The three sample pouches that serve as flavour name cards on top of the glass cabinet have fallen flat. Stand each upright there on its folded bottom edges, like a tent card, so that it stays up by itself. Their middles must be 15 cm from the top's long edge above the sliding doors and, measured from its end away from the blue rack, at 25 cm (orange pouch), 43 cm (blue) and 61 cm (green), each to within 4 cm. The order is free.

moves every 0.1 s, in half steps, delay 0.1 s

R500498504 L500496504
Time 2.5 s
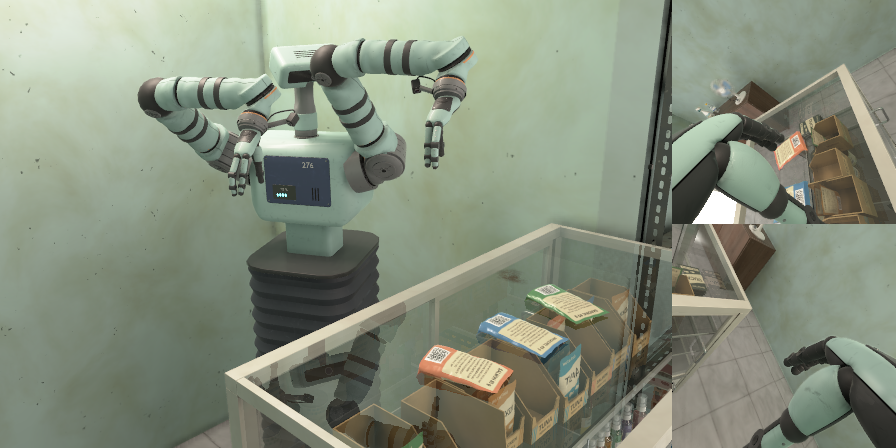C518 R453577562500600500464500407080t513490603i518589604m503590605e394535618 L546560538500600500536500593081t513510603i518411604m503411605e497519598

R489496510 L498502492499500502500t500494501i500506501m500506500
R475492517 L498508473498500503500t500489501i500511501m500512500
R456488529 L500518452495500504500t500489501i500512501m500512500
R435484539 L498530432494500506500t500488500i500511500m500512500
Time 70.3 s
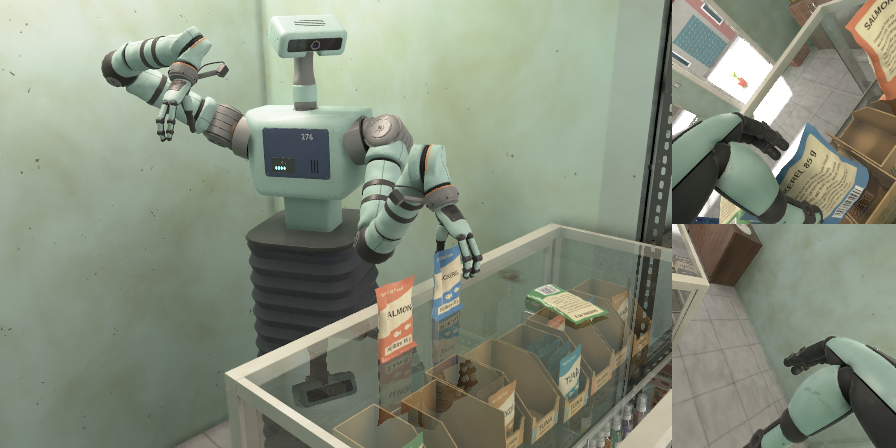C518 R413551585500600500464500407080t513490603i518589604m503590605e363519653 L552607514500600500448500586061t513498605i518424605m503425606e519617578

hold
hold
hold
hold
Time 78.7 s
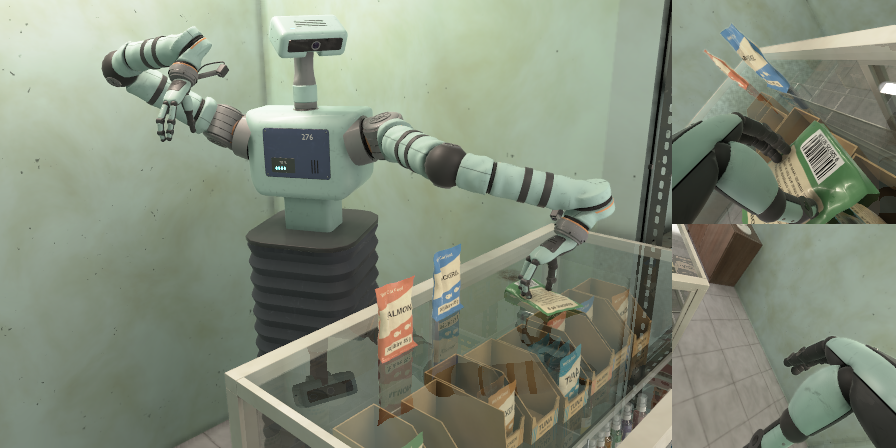C518 R414551585500600500464500407080t513490603i518589604m503590605e363519653 L594627530491599510588503548050t512492605i517430605m503429605e555568560

L490484512t501511499i501489499m501490499
L497476505503500502500t501518498i500484499m501482499
L502482494t500519497i500484498m500480499
L506490487t500516495i500485495m499483496
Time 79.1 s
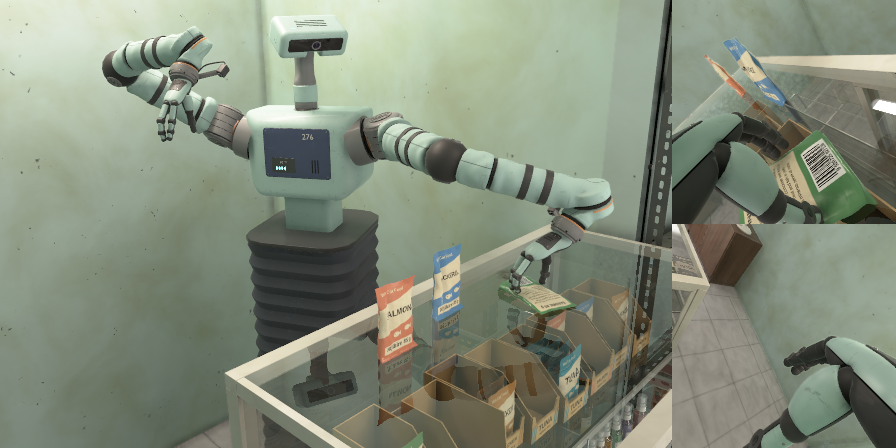C518 R414551585500600500464500407080t513490603i518589604m503590605e363519653 L593624531488598513588504548076t513505604i518417605m504416605e556566560

L509494487t498514494i500486493m499486494
L509496487
L506498490t498505497
L504498493t501502499
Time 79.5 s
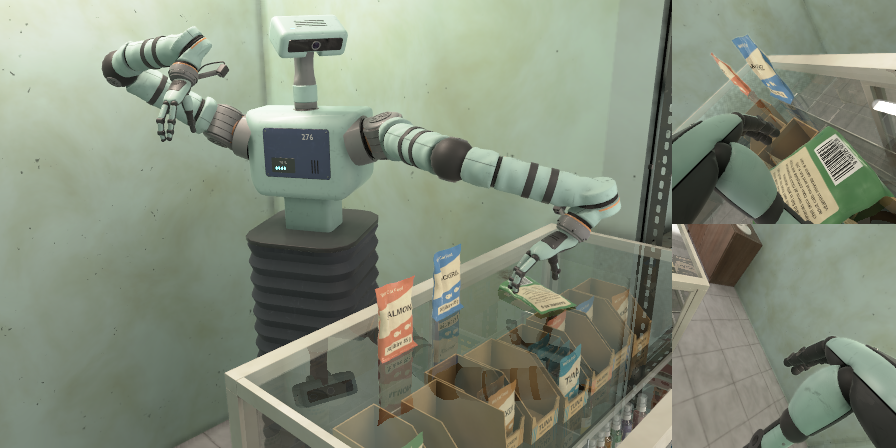C518 R414551585500600500464500407080t513490603i518589604m503590605e363519653 L595624528488598514588504548081t511521598i518401598m503400599e560567562

L501496498498500499500
hold
hold
hold
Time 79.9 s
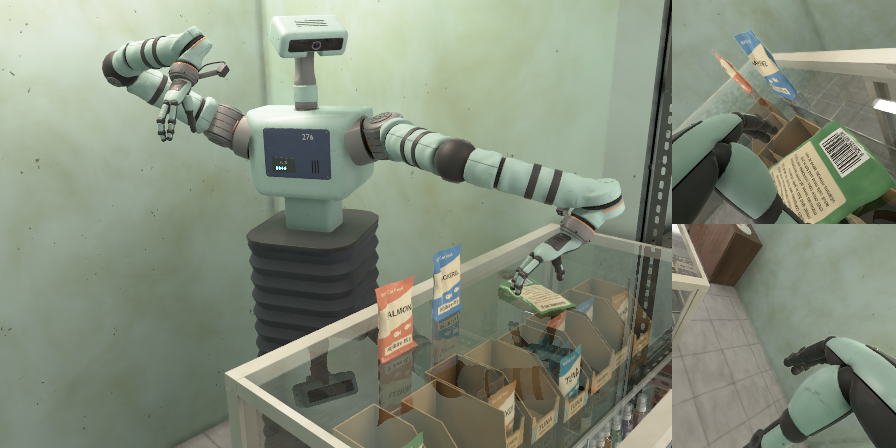C518 R414551585500600500464500407080t513490603i518589604m503590605e363519653 L596624527488598513588504548081t513522598i518400598m503399599e561567562

L499510497500508500500
L503524492500514500500
L503526495500512500500
L501522498t500498501i500503502m500504502
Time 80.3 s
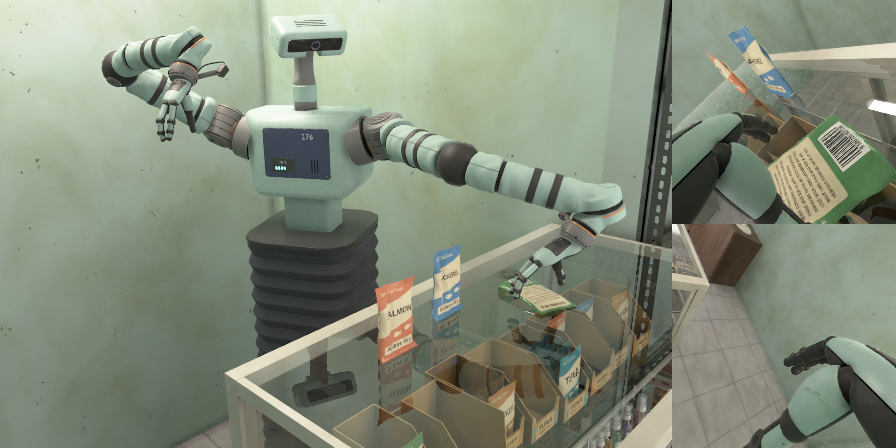C518 R414551585500600500464500407080t513490603i518589604m503590605e363519653 L596627525489598514591504542081t513522598i518400598m503399599e565571564

L499512502498502499500t500497501i500501500m500502500
L498498503t500495502i500503501m500502501
Li500504503m500504503
L498492503t500494503i500506504m500507504
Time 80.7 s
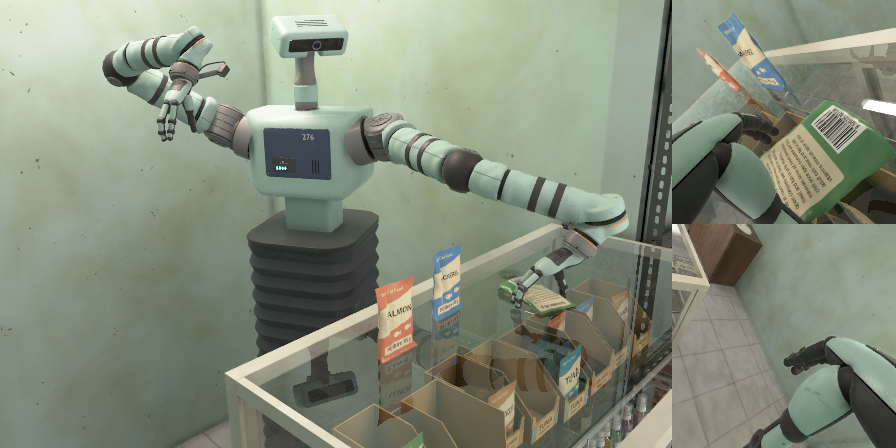C518 R414551585500600500464500407080t513490603i518589604m503590605e363519653 L596630525489598514592504540081t513519599i518403599m503401600e565573564

L498492503t500494503i500506504m500502501
Lt500497501i500501500m500501500
L501494503t500503498i500502501m500502501
Lt500499501i500506503m500507503
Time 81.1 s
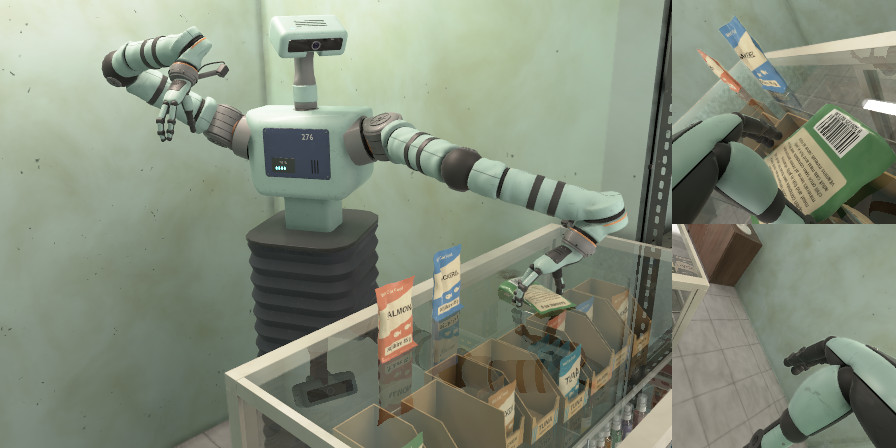C518 R414551585500600500464500407080t513490603i518589604m503590605e363519653 L596629525489598514592504540081t513513601i518407602m503405602e565572564

L498496503t500493503i500510503m500511503
Lt500491504i500511502m500511502
Lt500490503m500510501
Lt500492501i500506500m500505500
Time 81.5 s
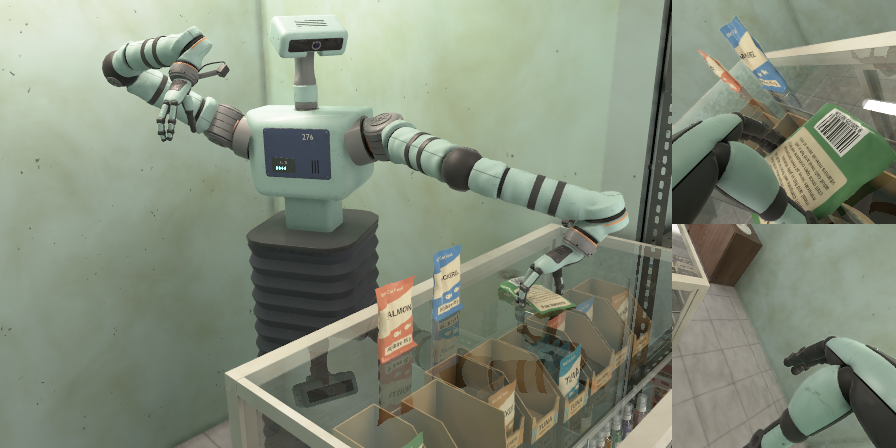C518 R414551585500600500464500407080t513490603i518589604m503590605e363519653 L596629525489598514591504540080t512509603i518417605m503416605e565572564

Lt500492501i500506500m500505500
Lt500498501m500505500
Lm500505500
Lt500495501i500503501m500501500
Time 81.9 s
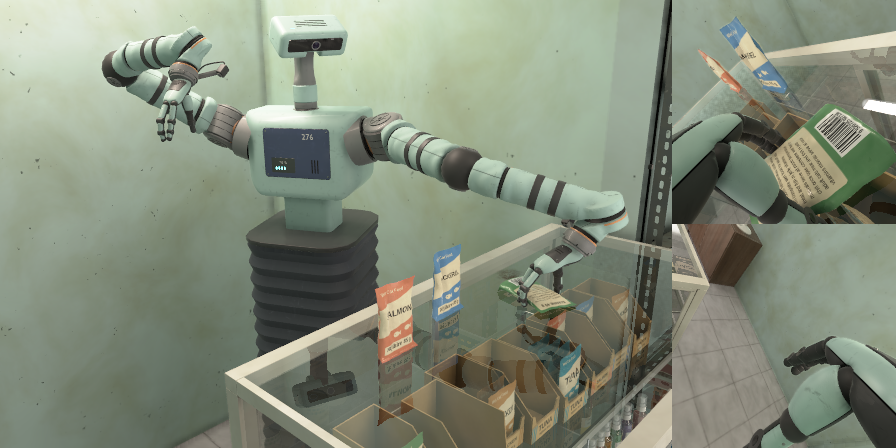C518 R414551585500600500464500407080t513490603i518589604m503590605e363519653 L596629525489598514592504540076t512508604i518421605m504419605e565572564

Lt501489502i500506501m500501500
hold
hold
hold
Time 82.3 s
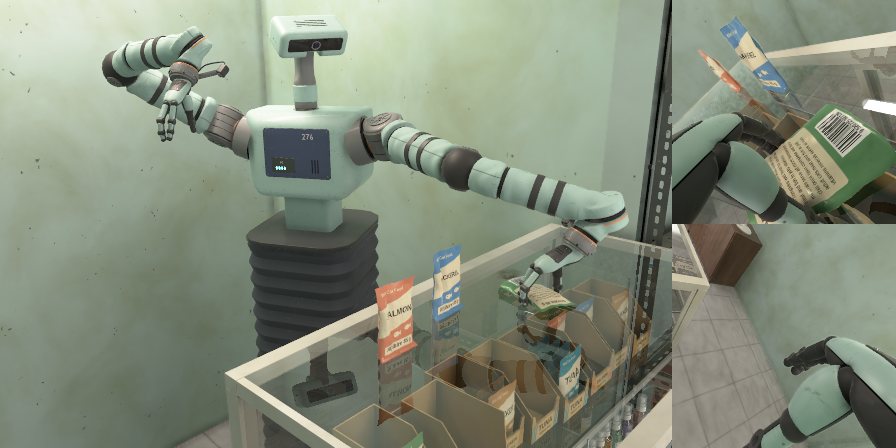C518 R414551585500600500464500407080t513490603i518589604m503590605e363519653 L596629525490598514591504540071t513505604i518423605m504420605e565572564

Lt500492501
L498494503494500498500
L497486505485498493500
L495478508476498489500m500501500
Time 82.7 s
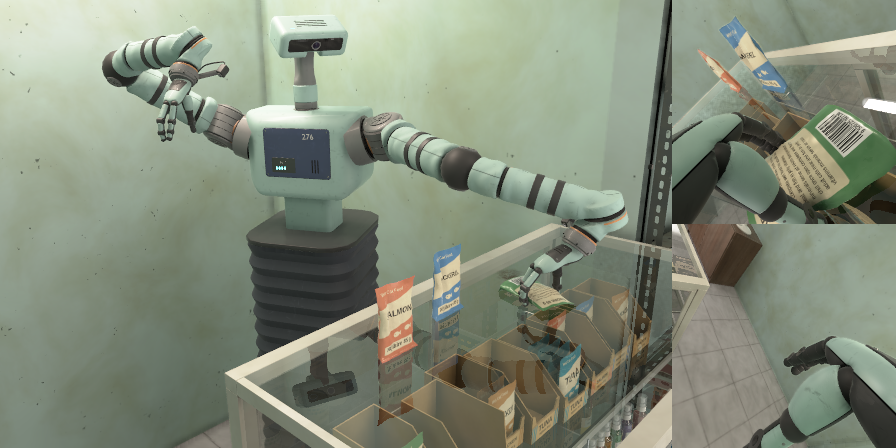C518 R414551585500600500464500407080t513490603i518589604m503590605e363519653 L597629525491599511591504540067t513502605i518424605m504420605e561571562

L492472512471496486500
L492470516469494485500
L490472520469494485500m500501500
L490474520470494483500t500496500
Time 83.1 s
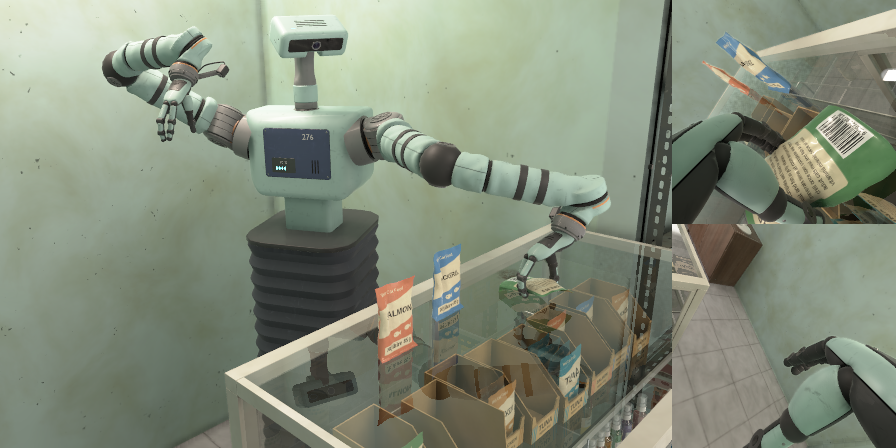C518 R414551585500600501464500407080t513490603i518589604m503590605e363519653 L595623526502599488590504543066t512501605i518424605m504420605e548567558

L492474521470492483500i500503500
L489476521472490484500t500496500m500502500
L488476523472490484500t500496500i500504500
L487476525471492482500t501495500i500504500m500502500
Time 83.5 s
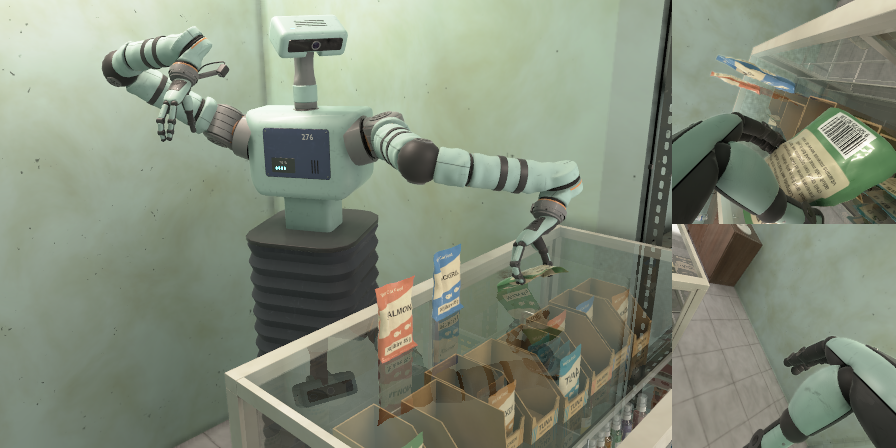C518 R414551585500600500464500407080t513490603i518589604m503590605e363519653 L594618530516593467587502548064t512500605i518425605m504421605e537565556

L487478525471492482500i500504500m500502500
L487480525473490483500t500495500i500505500m500503500
L486480526473490483500t500495500
L486482526472492480500t500496500m500503500
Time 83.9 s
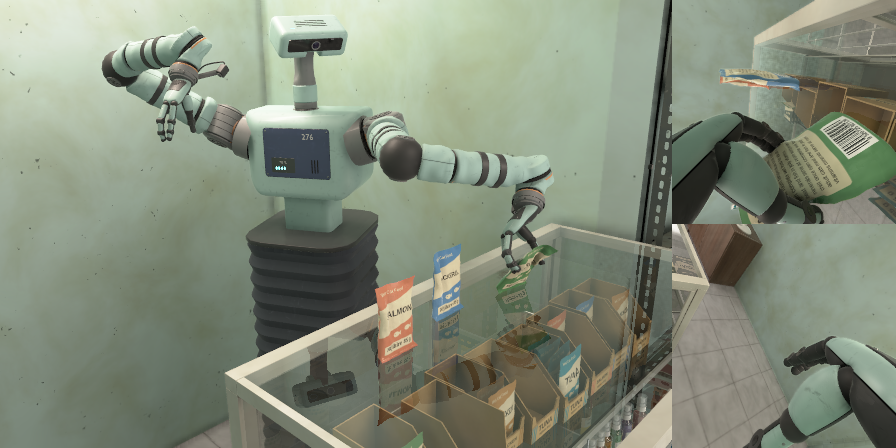C518 R414551585500600500464500407080t513490603i518589604m503590605e363519653 L591613535533578447584502555059t513497605i518427605m504423605e529563556

L487484525472492480500
L487488525472492480500t500498500
L487488525474492478500
L487492525474494478500
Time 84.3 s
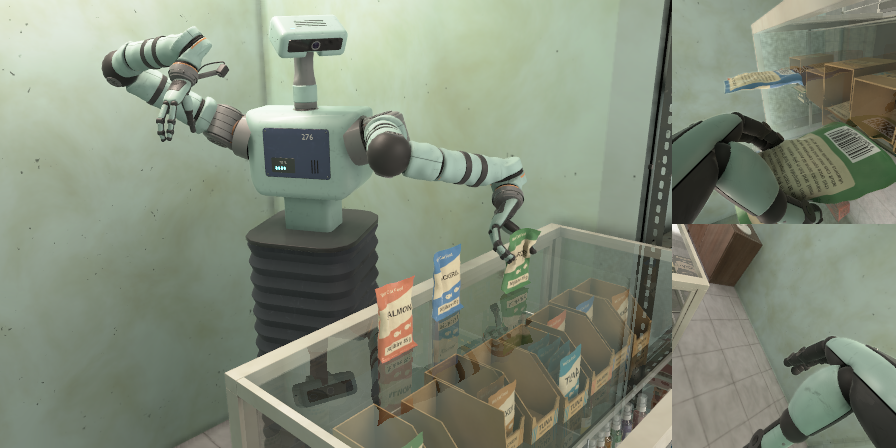C518 R414551585500600500464500407080t513490603i518589604m503590605e363519653 L589611539547561436580501559058t513497604i518428605m504425605e524560556

L487496525474496478500t500499500
L489500521475498479500i500502500
L492502516480500483500
L495504511486500489500
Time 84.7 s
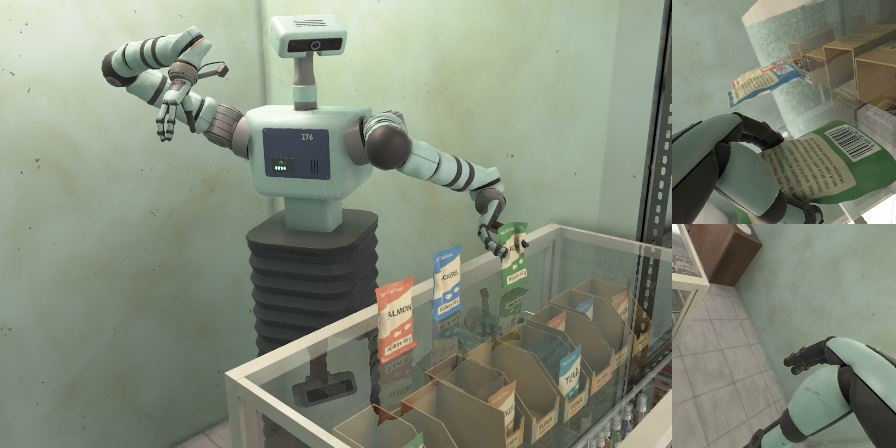C518 R413551585500600500464500407080t513490603i518589604m503590605e363519653 L586610543557539428579499562059t513498604i518427605m504425605e527556557

L500510507
L500510504
L498508503
L499504502
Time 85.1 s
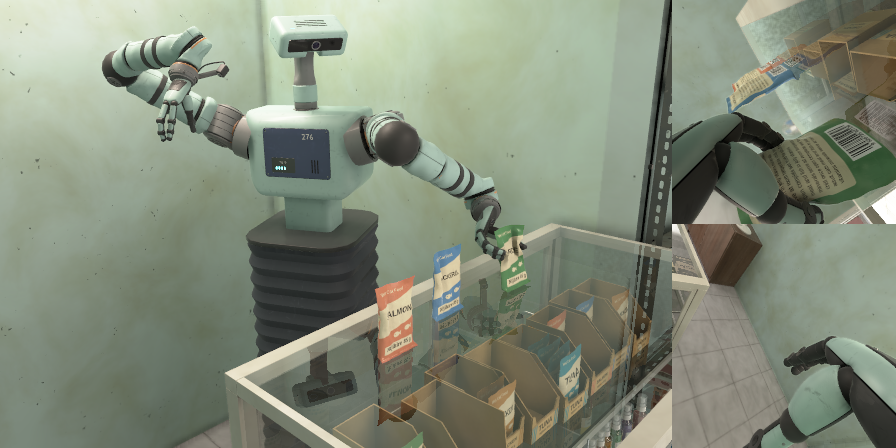C518 R414551585500600500464500407080t513490603i518589604m503590605e363519653 L586612544558534426579499562059t513498604i518427605m504425605e529556556

hold
hold
hold
hold
L501498503
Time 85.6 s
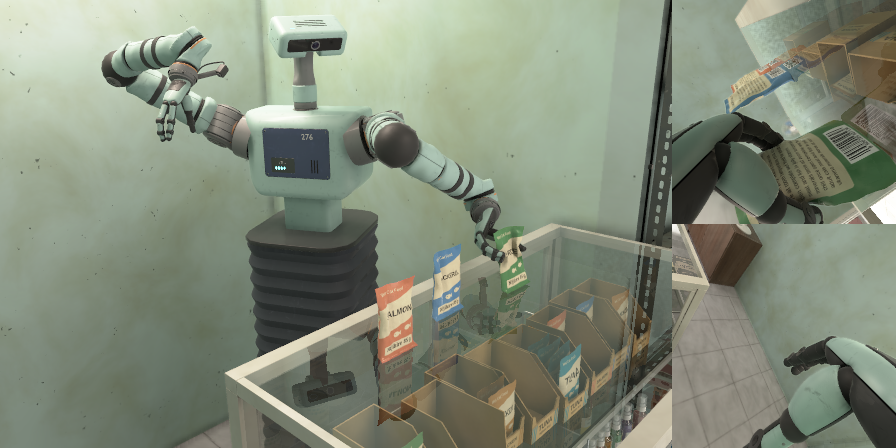C518 R414551585500600500464500407080t513490603i518589604m503590605e363519653 L586613544558534426579499562059t513498604i518427605m504425605e529557556

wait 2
L504498498
L507498493
L510498492
L509498494
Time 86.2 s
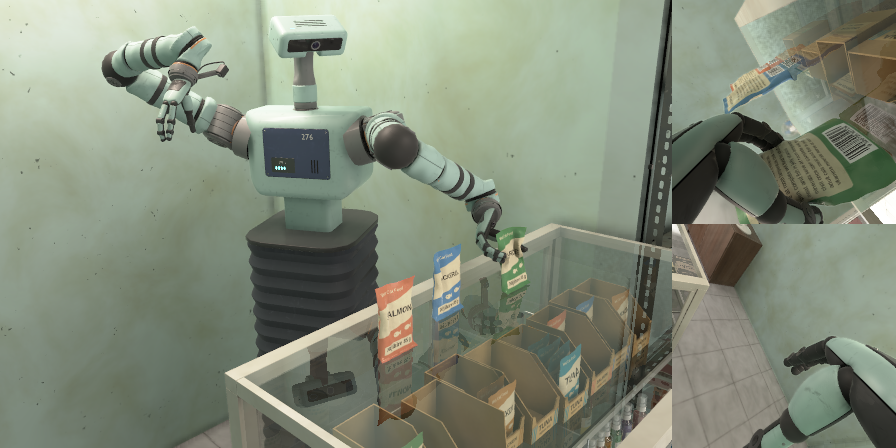C518 R413551585500600500464500407080t513490603i518589604m503590605e363519653 L587613542558534426579499562059t512498604i518427605m504425605e529558556

hold
L502498501
hold
hold
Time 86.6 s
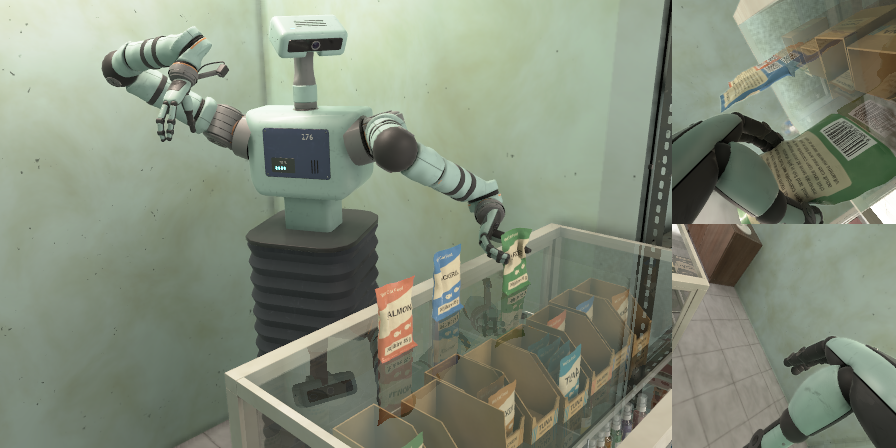C518 R414551585500600500464500407080t513490603i518589604m503590605e363519653 L588613541558534426579499562059t512498604i518427605m504425605e529559556

hold
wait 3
L502496501
Lt500499500i499500500m500499500
L502498501t500501500i500497500m500498500
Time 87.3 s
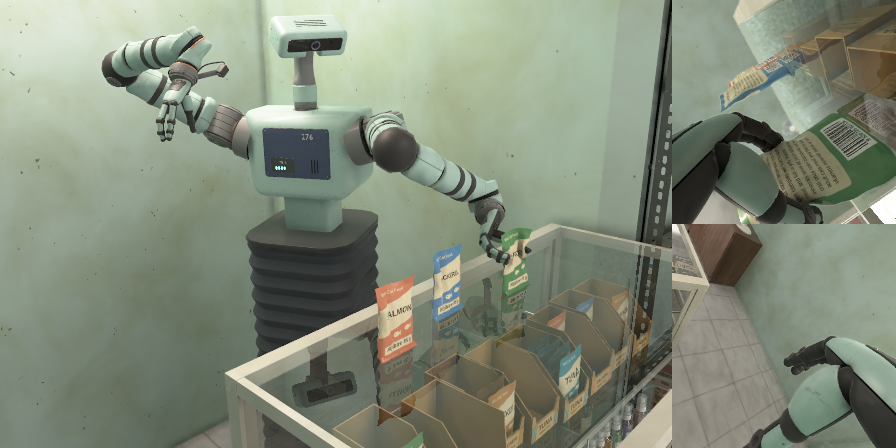C518 R414551585500600500464500407080t513490603i518589604m503590605e363519653 L588613541558534426579499562059t513498604i518427605m504425605e528559556

L502498501i500496500
Lt500506500i500491500m500492500
Lt501511499i500486499m500486500
Lt501517495i500480494m500482497
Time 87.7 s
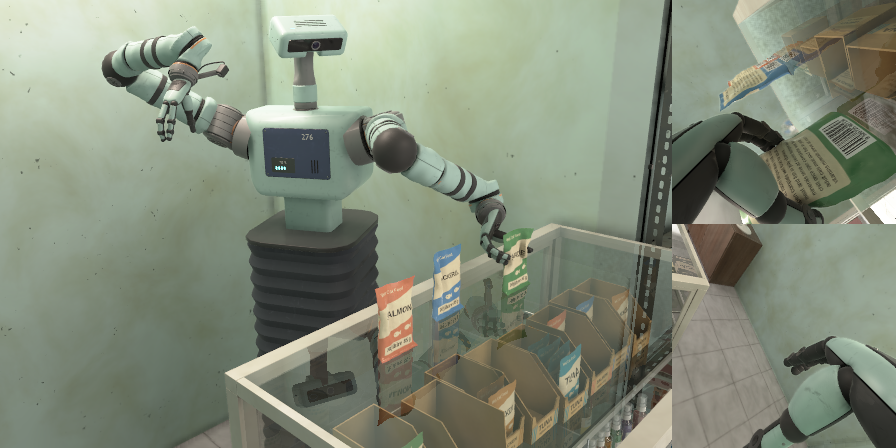C518 R414551585500600500464500407080t513490603i518589604m503590605e363519653 L588613541558534426579499562072t512504604i518419605m504420605e528559556

Lt502520491i500483492m500483494
Lt499513493m500488494
Lt498505497i500496497m500494496
Lt500499500
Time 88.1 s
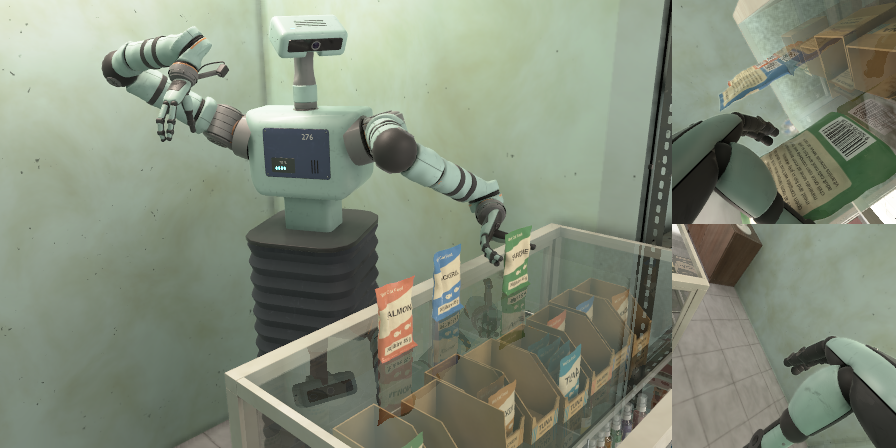C518 R414551585500600500464500407080t513490603i518589604m503590605e363519653 L588613541558534426579499562081t513523597i518400598m504400600e528559556

L498496506502500501500
L490490515507500507500
L481480526514500511500
L477472533521500516500
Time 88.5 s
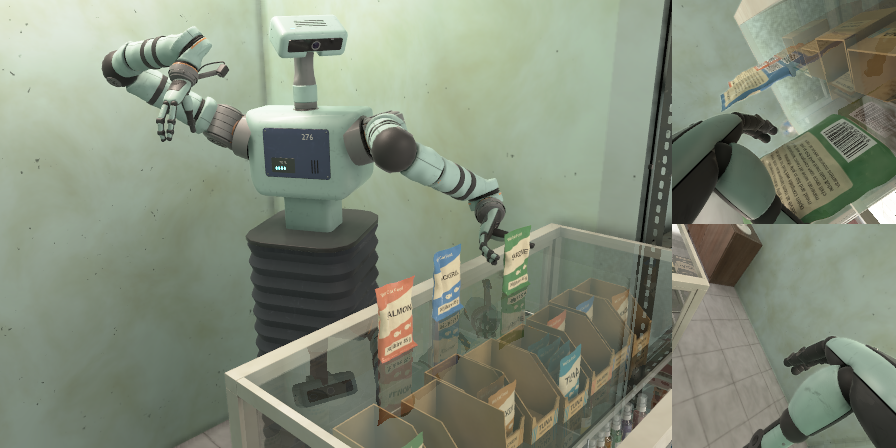C518 R414551585500600500464500407080t513490603i518589604m503590605e363519653 L587612543557539428579499562081t513521597i518400598m504399599e526557556

L476468534525500521500
L475464532526500522500
L480460528526500522500
L484456521525500521500e479468508
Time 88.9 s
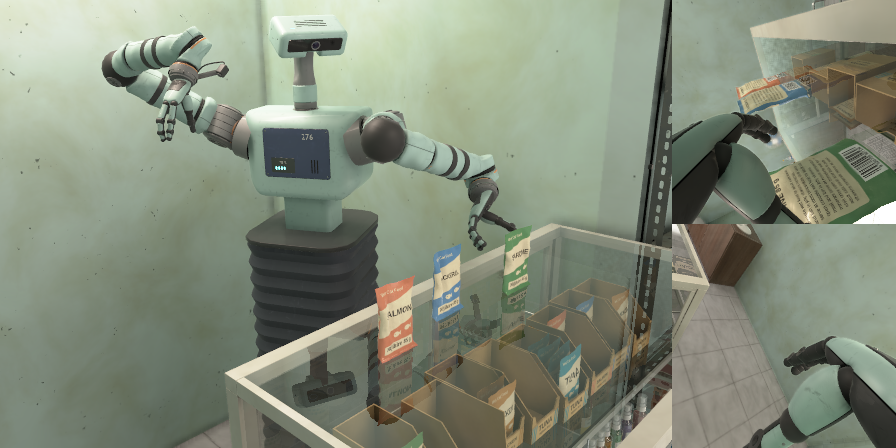C518 R413551585500600500464500407080t513490603i518589604m503590605e363519653 L581606550549561438579499562081t513521597i518400598m504399599e520552558

L489456517525500521500e489460510
L493460515523500517500e494464510
L496466510516500512500e495468508
L500482504509500508500e495480504
